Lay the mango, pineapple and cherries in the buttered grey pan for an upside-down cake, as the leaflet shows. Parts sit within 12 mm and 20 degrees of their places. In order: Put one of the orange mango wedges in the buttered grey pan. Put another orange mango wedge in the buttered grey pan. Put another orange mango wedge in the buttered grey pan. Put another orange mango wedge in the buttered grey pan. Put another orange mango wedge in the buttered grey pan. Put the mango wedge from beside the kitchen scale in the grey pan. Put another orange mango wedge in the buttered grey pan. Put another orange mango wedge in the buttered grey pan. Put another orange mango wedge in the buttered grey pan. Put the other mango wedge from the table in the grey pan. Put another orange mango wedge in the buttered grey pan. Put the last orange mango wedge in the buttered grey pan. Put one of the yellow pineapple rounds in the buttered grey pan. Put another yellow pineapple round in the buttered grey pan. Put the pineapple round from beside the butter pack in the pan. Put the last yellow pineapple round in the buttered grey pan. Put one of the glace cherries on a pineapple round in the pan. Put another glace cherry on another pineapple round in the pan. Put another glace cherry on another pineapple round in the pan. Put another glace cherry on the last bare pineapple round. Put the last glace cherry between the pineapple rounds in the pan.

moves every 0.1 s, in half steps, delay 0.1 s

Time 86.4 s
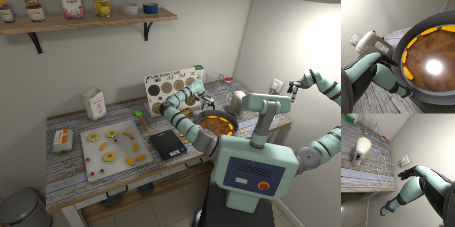C539 R678658490500600500525500597080t513490603i518589604m503590605e723643419 L576719536500600500400500498049t513503604i512419605m506464562e503685486

hold
L504496498
hold
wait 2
B498499504
B491497516
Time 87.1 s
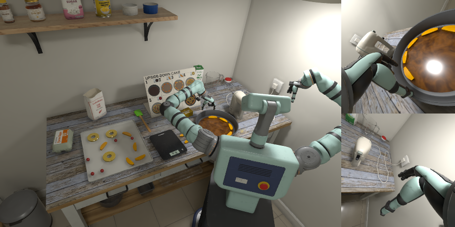C539 R678658490500600499525501597080t513490603i518589604m503590605e722643420 L576719536500600500400500498049t513503604i512419605m506464562e503685486

B481494533
B473491548
B467489559
B464488564
B464488563
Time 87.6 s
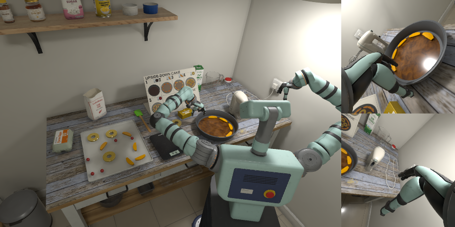C539 R659657486500600500506500600080t513490603i518589604m503590605e716642426 L550719512500600500402500479049t513503604i512419605m506464562e488684450

B468489557
B474491546
B482494531
B492498514
hold
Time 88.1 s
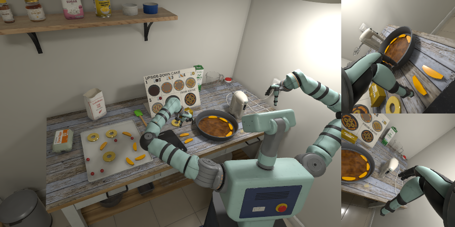C539 R646658481500600500491500600080t513490603i518589604m503590605e711643430 L535718491500600500406500465049t513503604i512419605m506464562e482685420

hold
hold
hold
hold
hold
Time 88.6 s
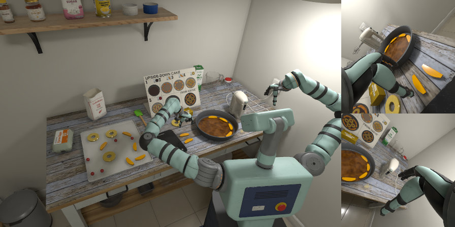C539 R646658482500600500491500600080t513490603i518589604m503590605e711643430 L534719491500600500406500465049t513503604i512419605m506464562e481685420

hold
hold
hold
L498516496500502500500
L497536495500506500500
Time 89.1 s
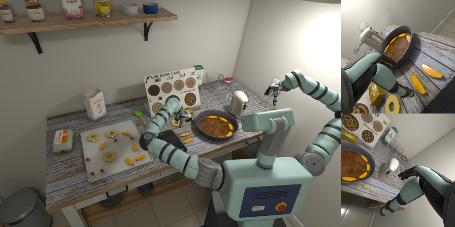C539 R646658482500600500491500600080t513490603i518589604m503590605e711643430 L534721492500600500406500466049t513503604i512419605m506464562e481685420

L496550497
L497560499500504500500
L499558498
L499550498503502501500
L500538496
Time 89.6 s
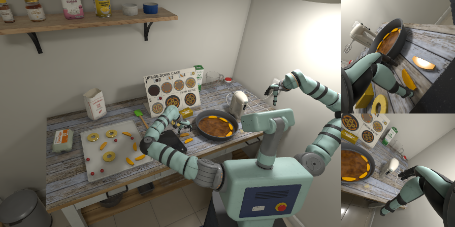C539 R646658482500600500491500600080t513490603i518589604m503590605e711643430 L533736492500600500405500469049t513503604i512419605m506464562e481693420

L502526495500500500500
L501512497
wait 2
Lt500497500i500504500
Lt500495500i500506500
Lt500495500
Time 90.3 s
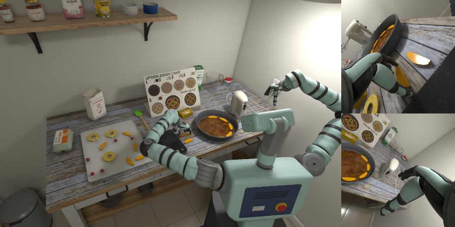C539 R646658482500600500491500600080t513490603i518589604m503590605e711643430 L533740491500600500405500469048t513502605i512419605m506464562e481695420

Lt500495500i500505500
Lt499500500i500501500
Lt500496500i501505500
Lt500492501i501509501m500500497
hold
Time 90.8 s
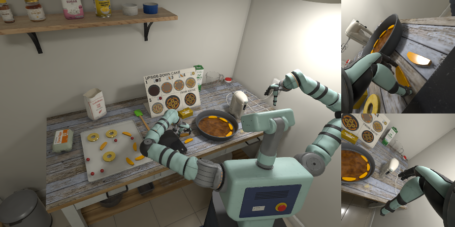C539 R646658482500600500491500600080t513490603i518589604m503590605e711643430 L533740491500600500405500469041t513498604i513425605m506464562e481695420

Lt501490500i500509500
L501490497m500500497
L501480497
L502470499m500500497
L502464499
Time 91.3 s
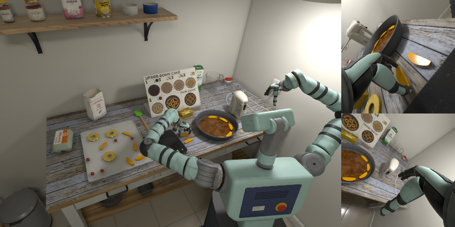C539 R646658482500600500491500600080t513490603i518589604m503590605e711643430 L533738491500600500405500469039t513496605i513426605m506464557e481694420

L501460497t500492500m500500497
L501460497
L501474497
Lm500499498
hold
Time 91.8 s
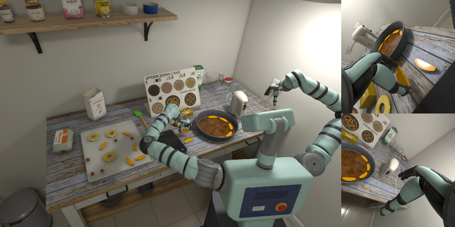C539 R646658482500600500491500600080t513490603i518589604m503590605e711643430 L533730491500600500405500469039t513496604i512426605m506464554e481690420

hold
L501474506
L504452516
L513448540500496500500
L524452566500490500500
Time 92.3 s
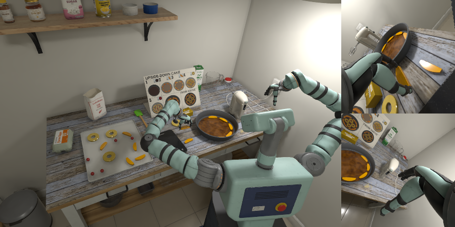C539 R646658482500600500492500600080t513490603i518589604m503590605e711643430 L534724495500600500405500469039t513496604i512426605m506463553e482689422

L538462584501484502500
L548474590501480502500
L561486586503476501500e573488566
L573496575503470501500
L583506563503466501500
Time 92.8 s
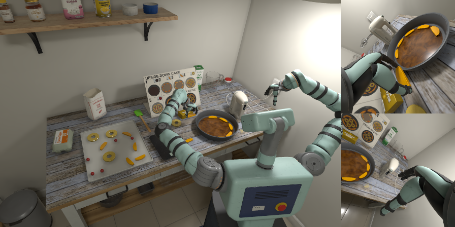C539 R646658482500600500492500600080t513490603i518589604m503590605e711642430 L549717520500600499413499450039t513496604i512426605m506463553e503685443

L589518552503464501500
L585538540504464500500
L577556529504468500500
L550568515503478501500
L522572504
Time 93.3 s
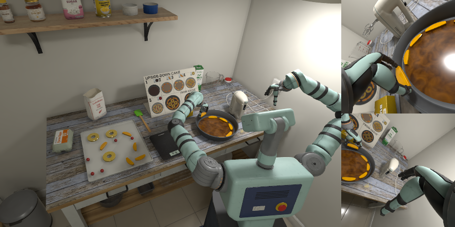C539 R646658482500600500491500600080t513490603i518589604m503590605e711642430 L569730530499600499431499427039t513496604i512426605m506463553e517689450

L508558498502496499500
L501538497
L500518496
hold
hold
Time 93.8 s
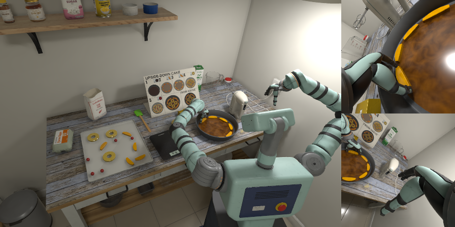C539 R646658482500600500491500600080t513490603i518589604m503590605e711642430 L571739530500600500432500426039t513496604i512426605m506463553e517694450

hold
hold
hold
L496496497
hold
L498496496
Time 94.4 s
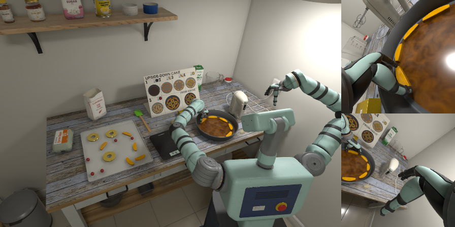C539 R646658482500600500491500600080t513490603i518589604m503590605e711642430 L570739530500600500432500426039t513496604i512426605m506463553e517694450

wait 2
Lt500496500i501504500
Lt501500500i500501500
Lt500501500i500499500
Lt500502500i500498500
Lt500502500i500498500
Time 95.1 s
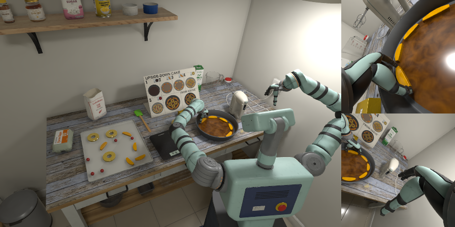C539 R646658482500600500491500600080t513490603i518589604m503590605e711642430 L570739530500600500432500426042t513498604i513425605m506463553e517694450

Lt500502500i500497500
Lt500505500i500495500m500501504
Lt499503500m500501506
Lm500501506
Lm500500505
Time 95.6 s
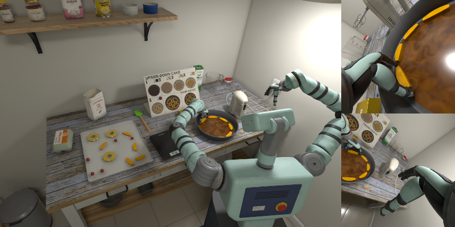C539 R646658482500600500491500600080t513490603i518589604m503590605e711642430 L570739530500600500432500426049t513503604i513419605m506464558e517694450

L500486496m500500504
L500466496e502480504
L496442493500498500500e496466500
L487422484500494500500e484458495
L470420468500488500500
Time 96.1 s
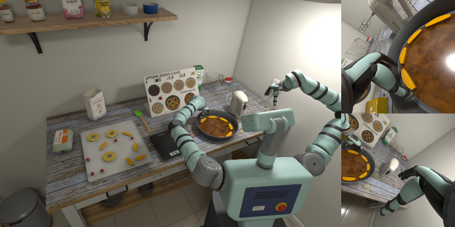C539 R646658482500600500491500600080t513490603i518589604m503590605e711643430 L569728529500600500434500425049t513503604i513419605m506464562e514687450

L451432446500478500500
L435450432500472500500
L423470427499470498500
L420484426497470499500
L419494427497470499500
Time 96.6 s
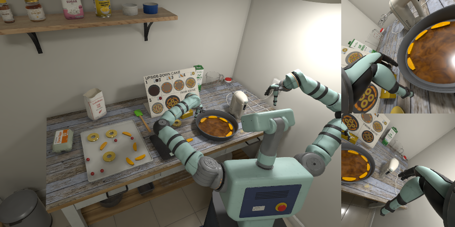C539 R646658482500600500491500600080t513490603i518589604m503590605e711643430 L551717512500600501455501411049t513503604i513419605m506464562e493676434

L416498430498470501500
L414498431498472501500
L412498432497474499500
L411500435497474499500
L409500438496476502500
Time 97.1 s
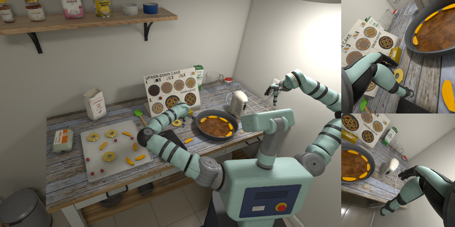C539 R646658482500600500491500600080t513490603i518589604m503590605e711643430 L527717494501600501480501402049t513503604i513419605m506464562e478671410

L408498441496478502500
L407498444498478501500
L403498446498480501500
L402496448498482501500
L404496452500482500500
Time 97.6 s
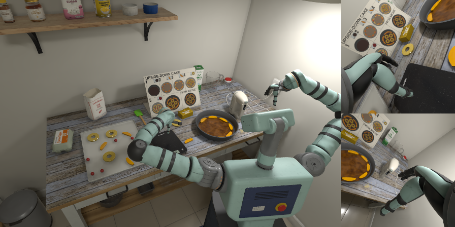C539 R646658482500600500491500600080t513490603i518589604m503590605e711643430 L501717479500600500500500400049t513503604i513419605m506464562e473666386

L403498455500484500500
L402498457498486501500
L400498461498488501500
L398502462498488501500
L402508466501490502500e502502477
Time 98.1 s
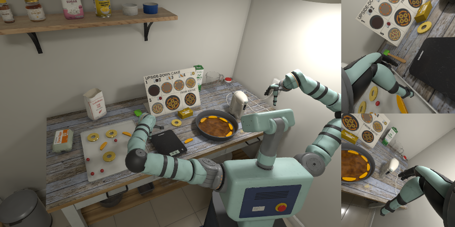C539 R646658482500600500491500600080t513490603i518589604m503590605e711643430 L476717469500600500512500401049t513503604i513419605m506464562e475662374

L409518470501492502500
L428528476500494500500
L454536485498496501500
L476528492
L491510496501498502500
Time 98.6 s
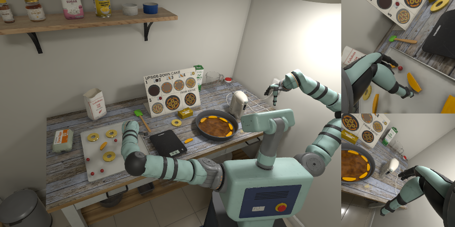C539 R645658482500600500491500600080t513490603i518589604m503590605e711643430 L455725463500600500518499402049t513503604i513419605m506464562e475663371

hold
hold
hold
hold
L504496500
L507496501
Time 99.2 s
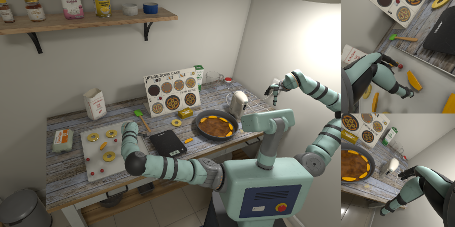C539 R646658482500600500491500600080t513490603i518589604m503590605e711643430 L455726463500600500518500402049t513503604i513419605m506464562e475663371

hold
hold
hold
L501516497
L501536497
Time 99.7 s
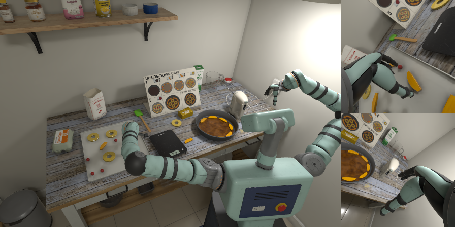C539 R646658482500600500491500600080t513490603i518589604m503590605e711643430 L456726463500600500518500402049t513503604i513419605m506464562e475662371

L501544497
L504546498500498500500
L504538498
L501524497
L501510497
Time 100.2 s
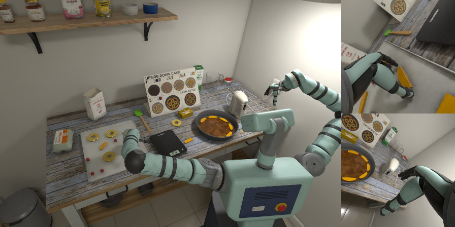C539 R645658482500600500491500600080t513490603i518589604m503590605e711643430 L456739463500600500519500402049t513503604i513419605m506464562e474664375

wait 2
Lt500497500i500504500
Lt500494500i500506500
Li500506500
Lt500495500i500506500
Lt500499500i500503500
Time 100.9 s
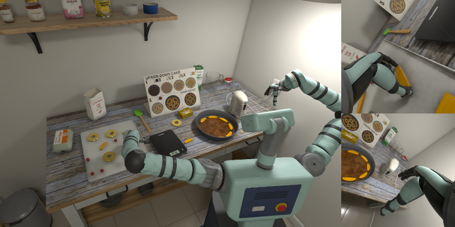C539 R646658482500600500491500600080t513490603i518589604m503590605e711643430 L456739463500600500519500402042t513498604i513424605m506464562e474664375

Lt500494501i500506501m500500499
Lt500491501i500509501m500500497
L502488499
L502480499i501509500m500500497
L504470498m500500497
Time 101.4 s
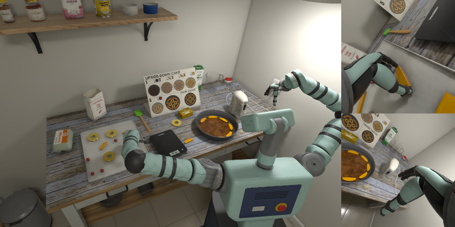C539 R645658482500600500491500600080t513490603i518589604m503590605e711643430 L456738463500600500519500402039t512497605i512426606m506464559e474664374

L503464496
L501460497t501491500i500507500m500500497
L502460499
L502472499
Lm500500498
